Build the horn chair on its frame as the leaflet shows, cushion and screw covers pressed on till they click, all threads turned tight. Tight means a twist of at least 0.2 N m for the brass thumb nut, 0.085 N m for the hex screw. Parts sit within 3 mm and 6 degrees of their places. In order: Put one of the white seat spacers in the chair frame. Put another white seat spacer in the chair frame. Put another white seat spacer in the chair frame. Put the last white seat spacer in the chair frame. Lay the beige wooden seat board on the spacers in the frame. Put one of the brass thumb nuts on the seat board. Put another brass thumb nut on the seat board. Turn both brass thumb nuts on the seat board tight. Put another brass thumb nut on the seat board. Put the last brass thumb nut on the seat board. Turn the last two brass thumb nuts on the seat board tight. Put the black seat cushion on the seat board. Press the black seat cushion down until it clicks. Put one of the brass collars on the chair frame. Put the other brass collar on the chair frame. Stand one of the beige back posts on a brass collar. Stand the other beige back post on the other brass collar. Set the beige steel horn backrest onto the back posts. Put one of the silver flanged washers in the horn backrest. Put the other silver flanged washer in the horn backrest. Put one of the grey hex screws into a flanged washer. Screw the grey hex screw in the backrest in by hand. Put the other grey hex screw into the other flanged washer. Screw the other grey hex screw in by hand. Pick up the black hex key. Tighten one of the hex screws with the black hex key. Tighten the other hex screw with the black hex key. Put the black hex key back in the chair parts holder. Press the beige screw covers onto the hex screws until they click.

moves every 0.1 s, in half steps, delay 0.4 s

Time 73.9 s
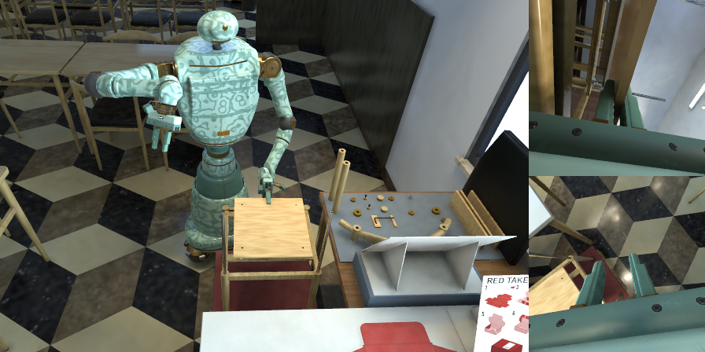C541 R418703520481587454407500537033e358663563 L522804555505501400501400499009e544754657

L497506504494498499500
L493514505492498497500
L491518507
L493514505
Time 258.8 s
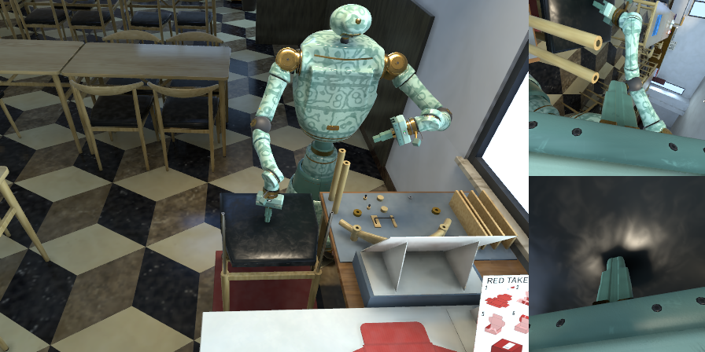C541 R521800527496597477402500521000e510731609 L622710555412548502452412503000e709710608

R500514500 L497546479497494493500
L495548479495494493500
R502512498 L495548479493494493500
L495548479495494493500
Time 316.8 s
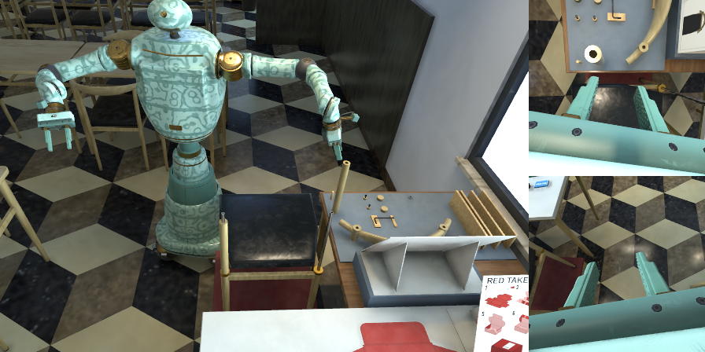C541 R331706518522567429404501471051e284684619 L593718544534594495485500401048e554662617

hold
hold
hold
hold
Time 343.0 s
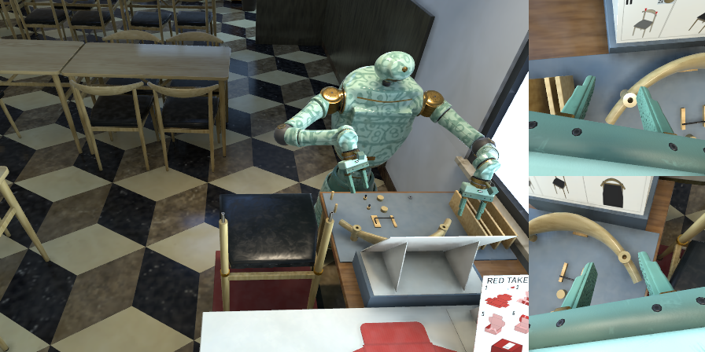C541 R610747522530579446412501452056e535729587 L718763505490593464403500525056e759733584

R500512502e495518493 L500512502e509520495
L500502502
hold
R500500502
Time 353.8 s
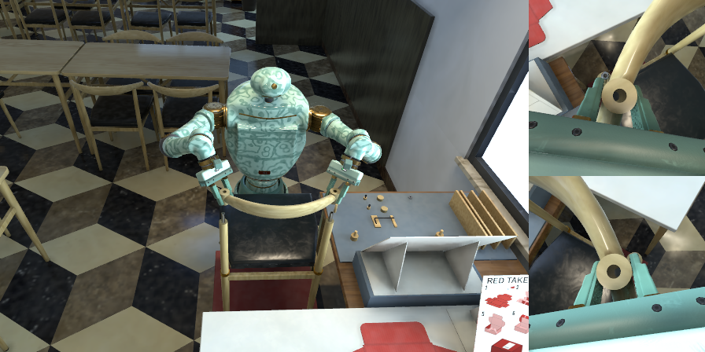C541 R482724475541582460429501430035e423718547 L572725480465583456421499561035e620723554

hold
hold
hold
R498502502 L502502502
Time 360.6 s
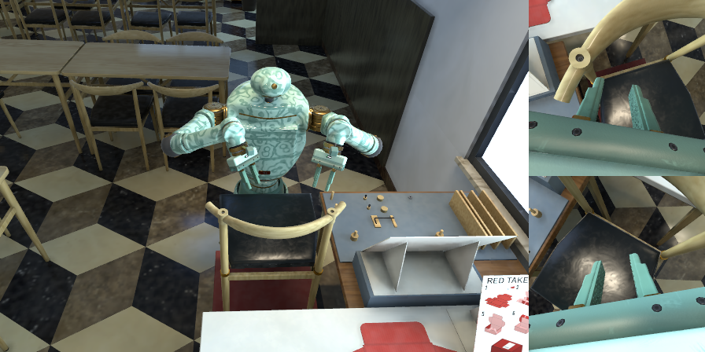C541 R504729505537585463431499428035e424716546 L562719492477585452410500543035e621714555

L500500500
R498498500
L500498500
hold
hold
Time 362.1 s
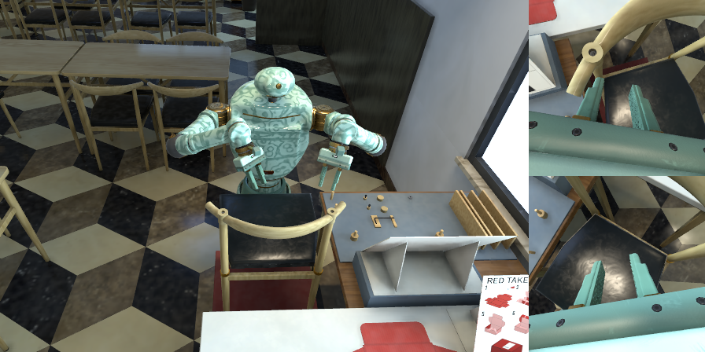C541 R515729505539585465433500426035e436716545 L573719493478585452409500541035e632714560

B494555530
B493558531
B493560532
B493562533
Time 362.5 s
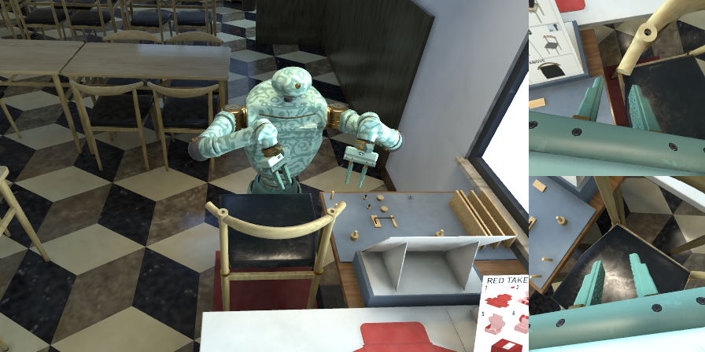C541 R542729508541585468438500422035e463716542 L601719500482585450406500535035e657714571

B493562534
B493563534
B493561533
B494559531
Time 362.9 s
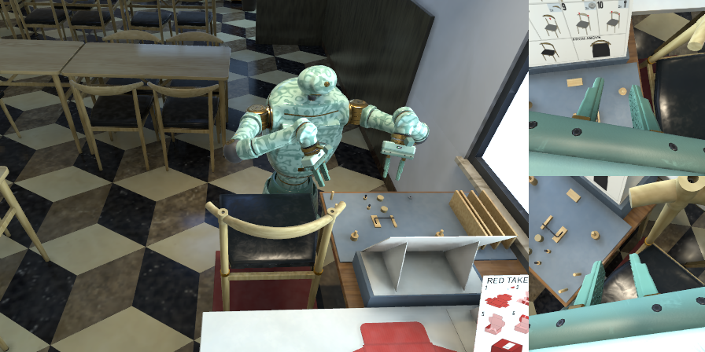C541 R581729515544585472446500416035e499716541 L640719513486585449403500526035e689714589

B494556530
B494552528
B495548526
L496498501 B496542523
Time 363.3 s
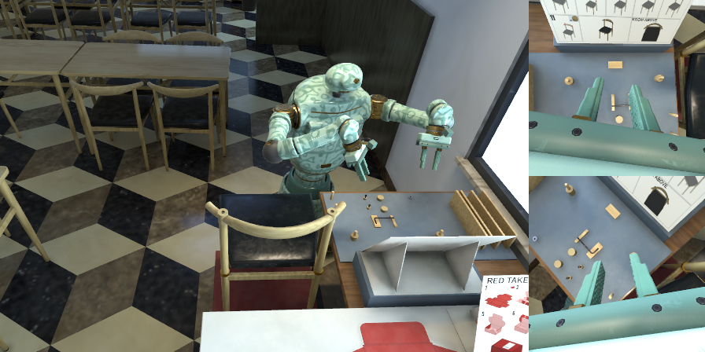C541 R621729526546585476454500411035e536716544 L680719530491585448401500516035e721714610

B496536519
B497530516
B498524513
B499516509
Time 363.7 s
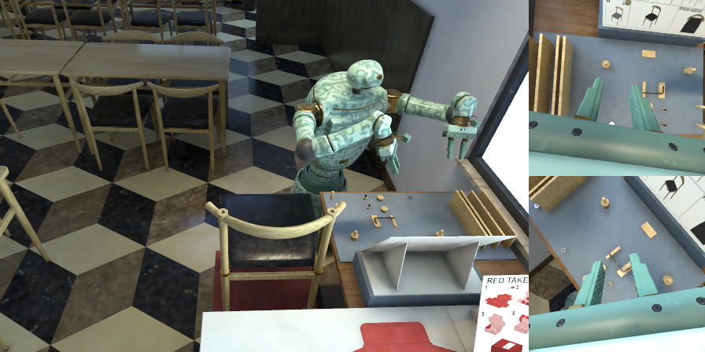C541 R652729539548585480462500408035e565716549 L711719547496585447400500508035e744714630

B499508504
hold
hold
hold
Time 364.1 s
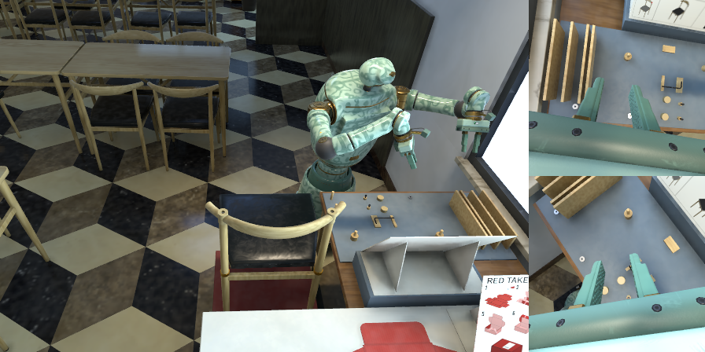C541 R669729546549585482466500406035e579716552 L727719558498585447400500503035e755714640

hold
hold
hold
R512522516 L510528512
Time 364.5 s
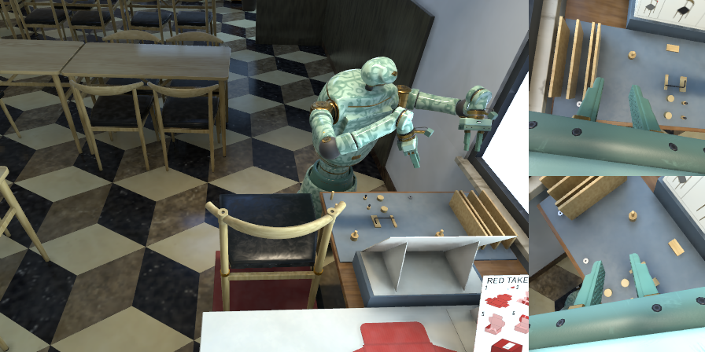C541 R670729547549585482466500406035e580716552 L728719559498585447400500503035e755714641

R527546532 L523558524
R542568547 L538586532500498500500
R546582555 L541600536
R548590560500498502500 L541606538502496500500
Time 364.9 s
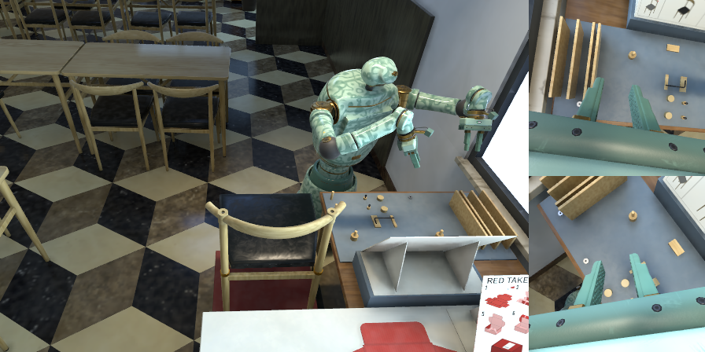C541 R670729547549585482466500406035e580717552 L728719559498585447400500503035e756716642

R546590557 L541606538
R544592555502498500500 L541608538502496500500
R544594555502498500500 L539610538502496500500
R541596551 L537610536502496500500
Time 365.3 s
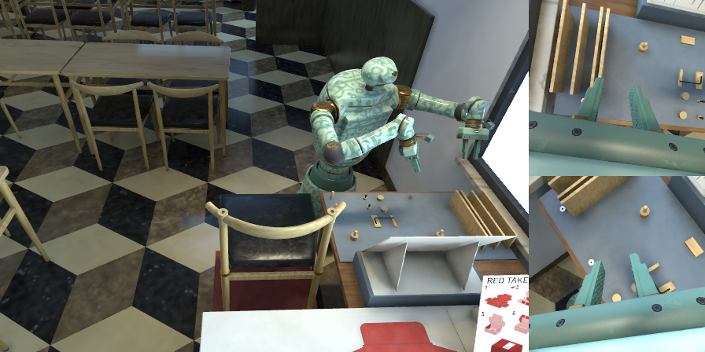C541 R679745557549585482467500406035e588726552 L736739566499585447400500502035e762730654

R537598548500498500500 L537610536502496500500
R534600542500498500500 L534610531502496500500
R529600535500498502500e526570530 L530606529502496500500
R517584523 L521590521502496498500
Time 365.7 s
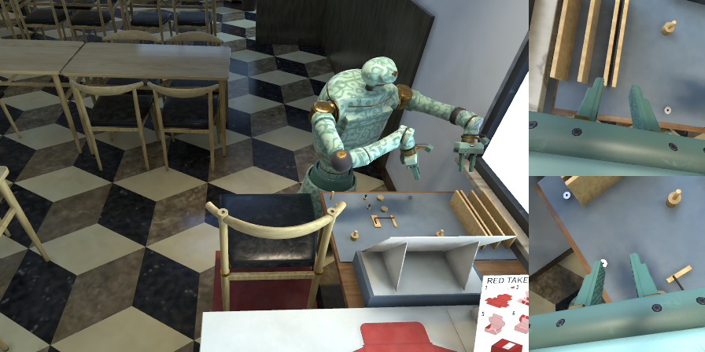C541 R690766569548586484468500405035e598739555 L745763574501585448400500499035e765742669

R508562513 L512566512
R501534504 L503534505
L500510502
hold
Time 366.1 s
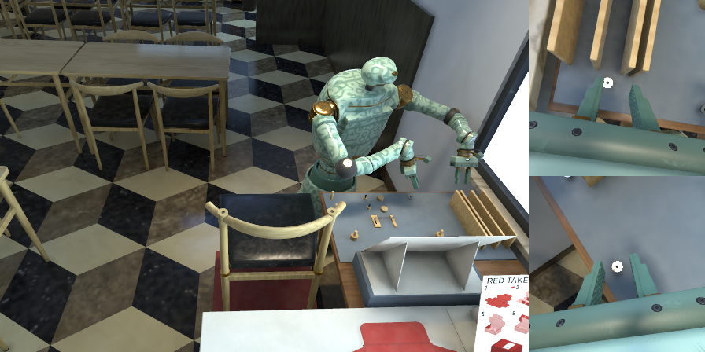C541 R697787577547587485469500405035e604752561 L752787580502586450400500495035e764749679

hold
R498514498 L498514484
R498530498 L500528470
R498534498 L500534470
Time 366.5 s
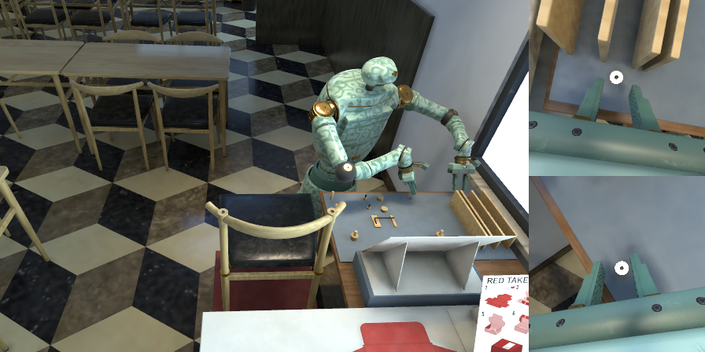C541 R697794578547587484469500405035e604755562 L753793581503586450400500495035e763750680

R498526498 L501530478500500500500
R498522500 L500526490
R498520502 L498524498
R498512500 L500514502
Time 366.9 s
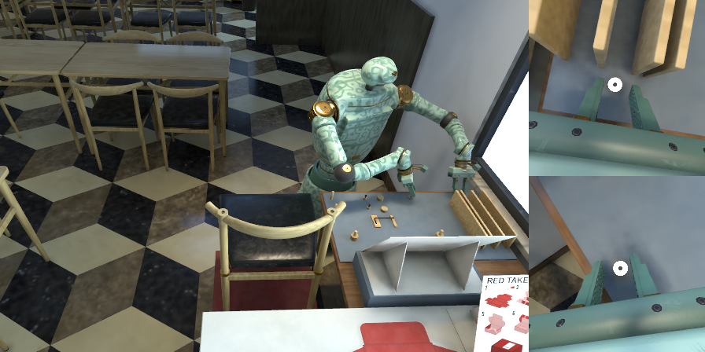C541 R697799578547587485469500405035e603758563 L753799576503587450400500495035e762754675

L500504500
hold
hold
R500500502500500500465 L500498502500500500465
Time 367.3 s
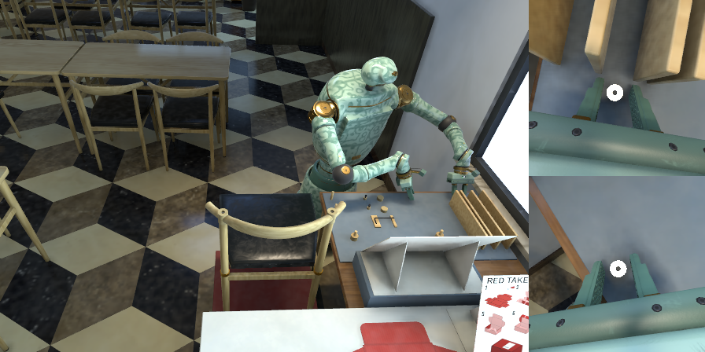C541 R697803578547587485469500405035e602760564 L753804575503587450400500495035e760756674

hold
hold
hold
hold
hold
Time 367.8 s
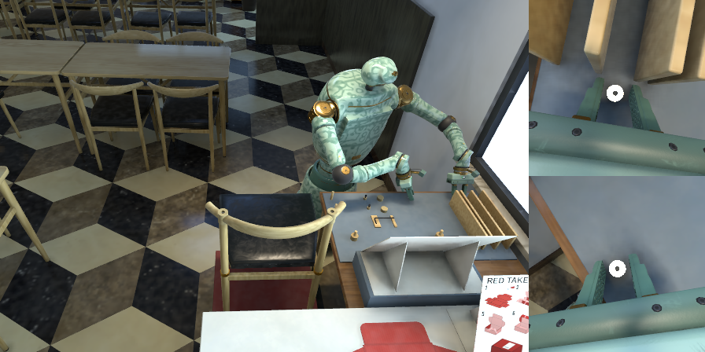C541 R697803578547587485469500405021e602760564 L753804575503587450400500495035e760756674

R500498500
hold
R500494500 L500494500
R500470502 L498470500
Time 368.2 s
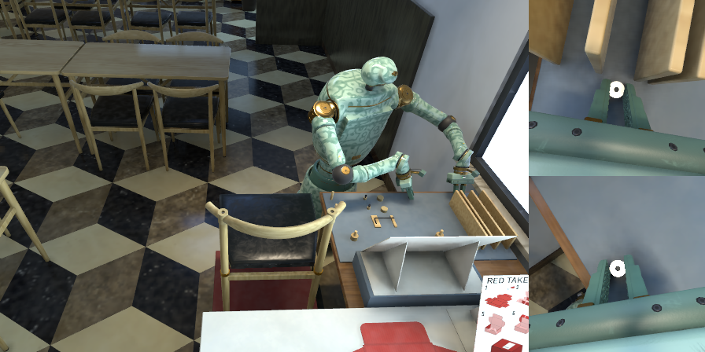C541 R697803578547587485469500405021e602760564 L753804575503587450400500495019e760756674

R498442500 L498440502
R493414495500502500500 L496412501500498500500
R487400490500504500500 L490396500
R476394482500510500500 L480390499500496500500
R464400472502516500500 L472392498500494500500
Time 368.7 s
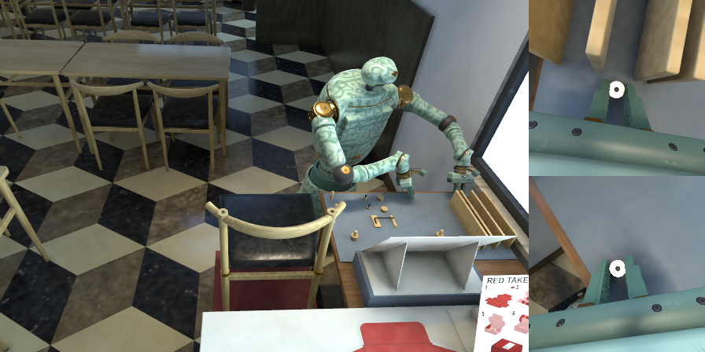C541 R697799578548587484469500405021e603757563 L753800575503587450400500495019e761754674

R449408460502520500500 L460394494502494500500
R438420452500522500500 L446402494502492500500
R429430445500522502500e440452481 L430412492500492500500
R422442440500520502500e431462486 L419424490500492500500
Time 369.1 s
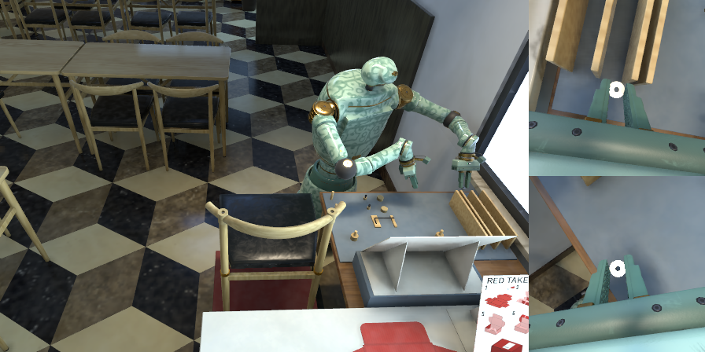C541 R693778575547586482464500407021e601742557 L750778575504586450400500492019e764745670

R421454436500518500500 L409438486500492500500
R420466438500516500500 L405454488500494500500
R433476447500510502500 L419470490500496500500
R451484462500506502500 L440482493
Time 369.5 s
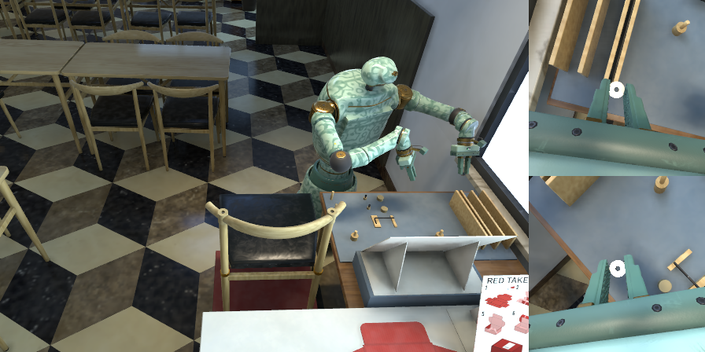C541 R679761564544586475450500414021e588732553 L738757573507586450401500486019e763736659

R475492480 L470490498
R493496495500502500500 L490496500
hold
hold
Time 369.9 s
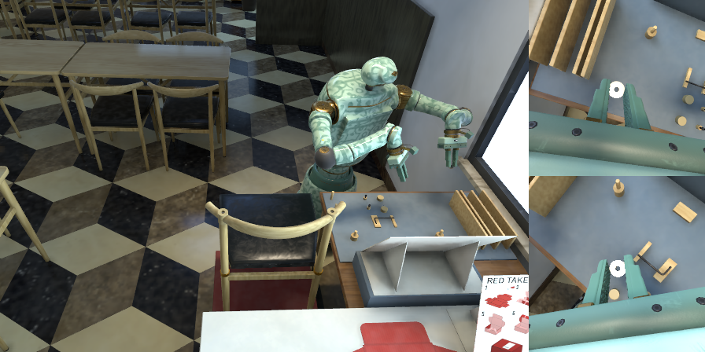C541 R664755552541586471442500419021e573728552 L720749570510586450402501482019e759728646

hold
B501495495
B502484487
B503473478
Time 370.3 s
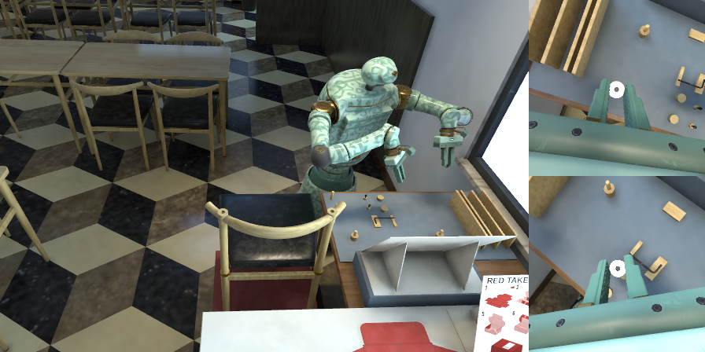C541 R662754550540587470441500419021e572728552 L717748570509586451402500482019e759728646

B503463470
B504454462
B505447456
B505440451
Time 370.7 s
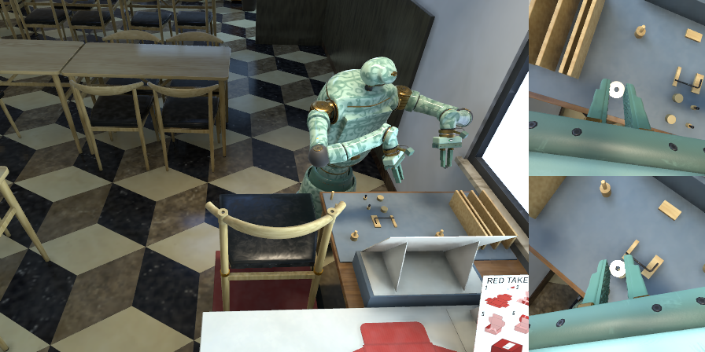C541 R655754547539587469439499421021e562728551 L711748566507586450401500485019e752728637

B505436447
B505433445
B505434446
B505436448
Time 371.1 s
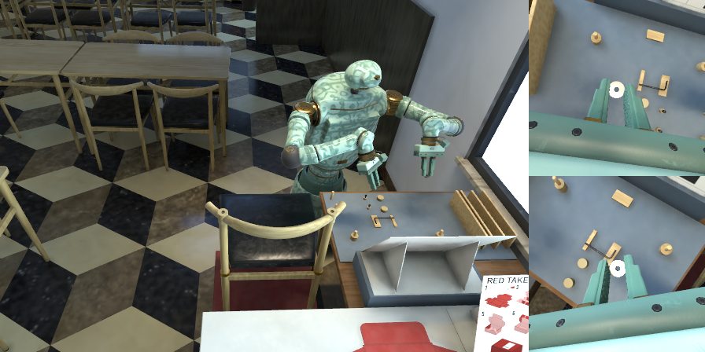C541 R620754534535587465430500429021e526728549 L678748545502586450400500497019e725728610

B505441451
B504447456
B504454462
B504464470
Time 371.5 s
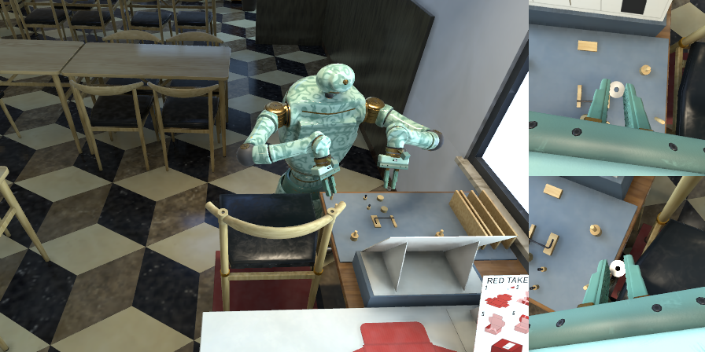C541 R571754523530587460419500441021e481728553 L629748525494587450401500513019e687728581

B503474479
B501485488
hold
hold
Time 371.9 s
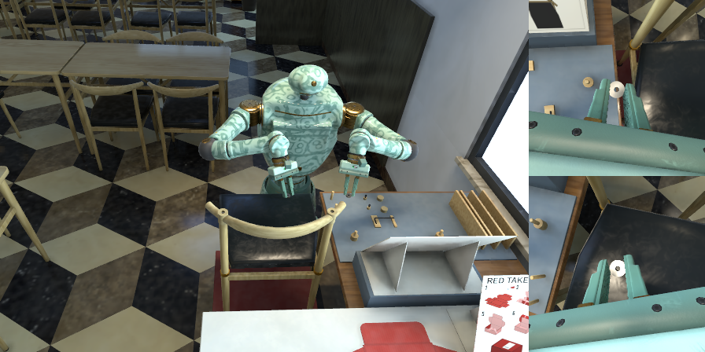C541 R532754520524586456412500452021e449728561 L590748515488587451403501525019e658728564

hold
hold
hold
hold
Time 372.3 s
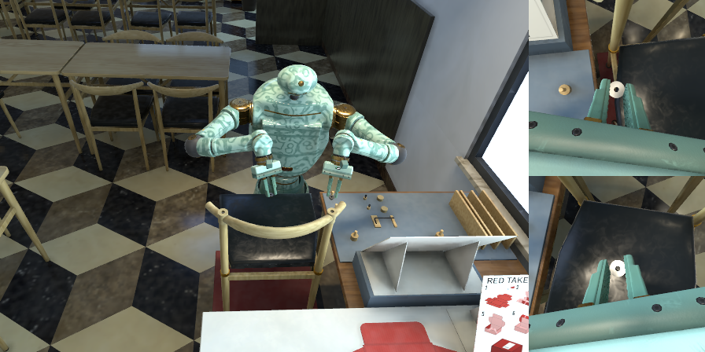C541 R523754520523587455411500455021e444728563 L581748513486586452404500528019e652728562

hold
hold
hold
R482474483500502500500 L498476490
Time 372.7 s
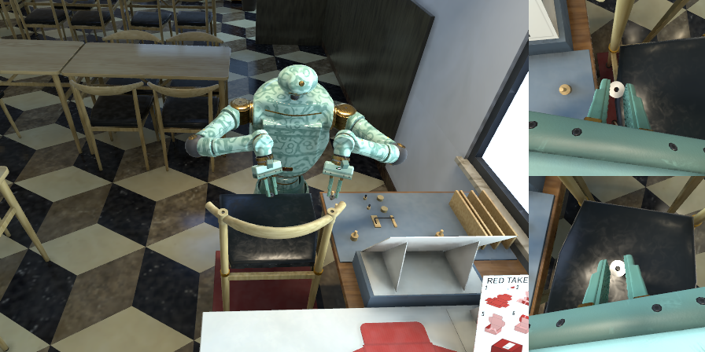C541 R523754520523587455411500455021e444728563 L581748513486586452404500528019e652728562

R463450464500504500500 L493450477500498500500
R447430450500508500500 L489426466500496500500
R436418440500510500500 L488412458500496500500
R433414437500512500500 L489406452498496500500
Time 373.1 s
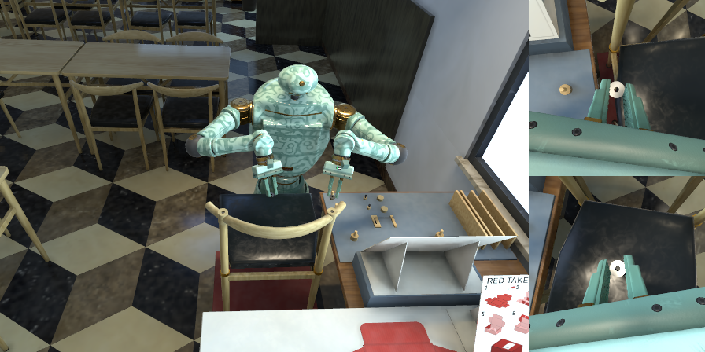C541 R522752519522587455411500455021e443727563 L581746512486586452404500528019e652727561

R431416435498514500500 L487406450498494500500
R429418431498520502500 L486408445498492500500
R426422430498524502500 L485416441498490502500
R424428428498530502500 L484444433498486502500
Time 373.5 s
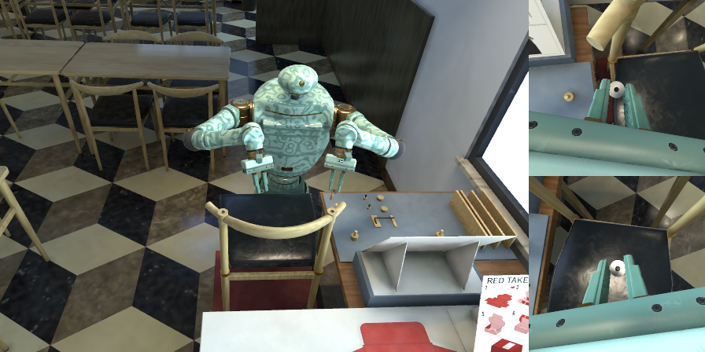C541 R509736506520587455408501461021e441719564 L579729503487587452403500526019e643715557

R420440425498536500500 L484480431498484500500
R424474428498542500500 L489524452
R435512438498544502500 L497554477498496500500
R461530462497528504500 L503550492
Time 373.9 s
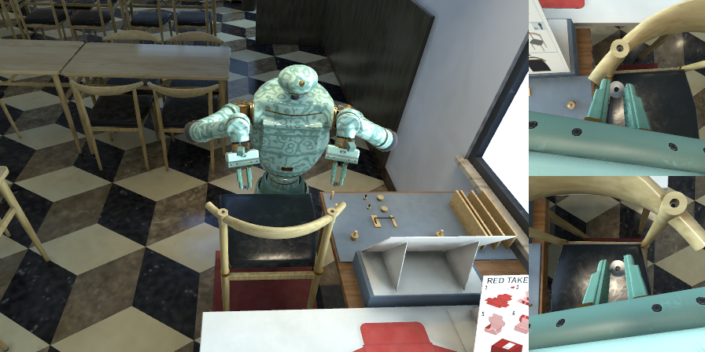C541 R493719491512587452403500477021e445709563 L575712490490587452402499518019e629704553

R484532487 L502530500
R496528499 L497518504
R500522502500502500500 L498514502
hold
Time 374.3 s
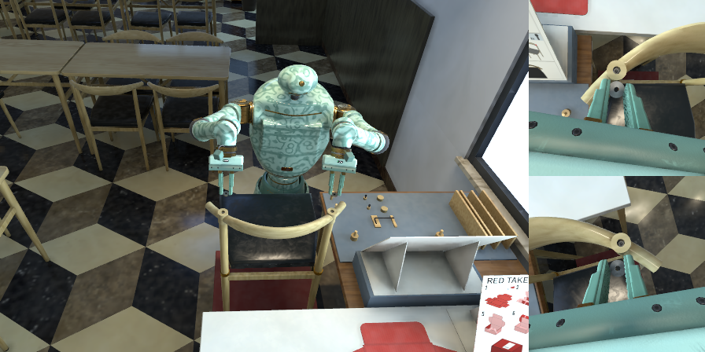C541 R480719478498587450400500504021e450707561 L574720483493587451401500514019e625708551

hold
hold
hold
R500500486 L498500488
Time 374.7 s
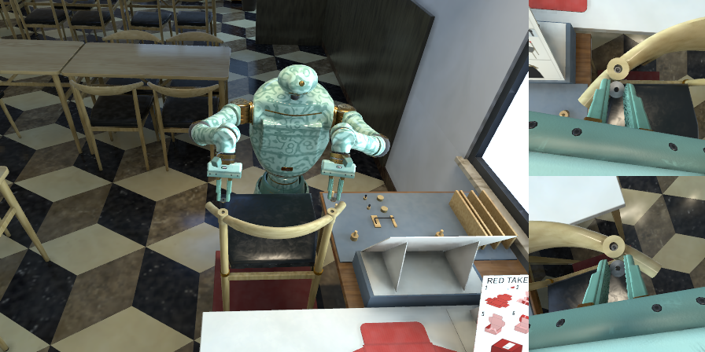C541 R479724478497587450400500505021e449710561 L574724483493587451401500514019e626711551

R500500470 L496502471
R500500462 L495504463
R499500464 L495504467
R501506480 L499508482
